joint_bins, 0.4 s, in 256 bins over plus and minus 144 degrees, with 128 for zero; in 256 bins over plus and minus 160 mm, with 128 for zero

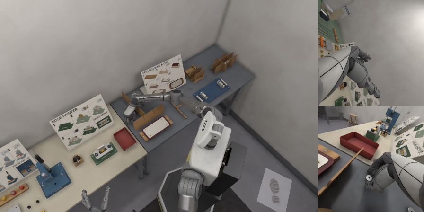R joints 47 37 -47 63 95 -63 -45, 683 -216 18, -21 9 -97, 42 91 -1, 30, tips 15 28 134, 26 73 135, 7 76 135, -11 45 68. L joints -21 56 29 134 64 -17 103, 508 452 487, 56 -81 17, -82 -57 2, 104, tips 9 10 133, 25 -112 135, 7 -113 135, -11 -113 131. Torso joints 807. Base. Camera 146 596 1735, 19 -51 -84, -91 -41 4

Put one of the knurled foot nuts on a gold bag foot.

124 132 125 140 117 138 135 70 128 128 128 128 127 128 128 126 128 128 128 129 128 128 128 128 128 128 128 255 128 128 128 128 128 128 128 128 128 128 128 128 128 128 128 128
